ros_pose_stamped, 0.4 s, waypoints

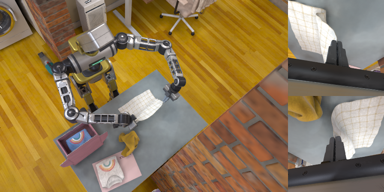R 520 13 130, -1 39 -92, -100 -3 0, 2. L 510 283 131, 1 -39 -92, 100 3 -1, 1. Base. Camera 874 -293 1546, -30 30 -90, 57 82 8
right_pose: {position: {x: 0.5202, y: 0.0132, z: 0.1298}, orientation: {x: -0.702, y: 0.684, z: 0.144, w: 0.138}}
right_gripper: {position: 0.0018}
left_pose: {position: {x: 0.5098, y: 0.2830, z: 0.1309}, orientation: {x: 0.682, y: 0.703, z: -0.142, w: 0.141}}
left_gripper: {position: 0.0013}
base: {forward: 0.0000, left: 0.0000, turn_left: 0.000}

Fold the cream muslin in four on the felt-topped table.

right_pose: {position: {x: 0.5350, y: 0.0132, z: 0.1208}, orientation: {x: -0.701, y: 0.685, z: 0.142, w: 0.139}}
right_gripper: {position: 0.0006}
left_pose: {position: {x: 0.5253, y: 0.2830, z: 0.1216}, orientation: {x: 0.682, y: 0.703, z: -0.140, w: 0.142}}
left_gripper: {position: 0.0000}
